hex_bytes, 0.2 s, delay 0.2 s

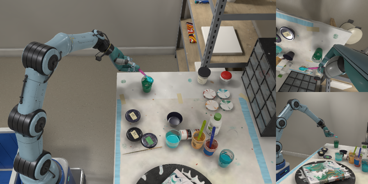R -3 1116 1063, 95 6 -31, -1 99 13, 0, tips 18 48 147, 20 63 149, 8 53 75, -12 51 66, -26 50 61. Camera 2026, 0 78 63, 100 0 0

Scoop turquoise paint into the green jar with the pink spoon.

7808047797EC796804FF1800800800800800800800800800800800800800800800
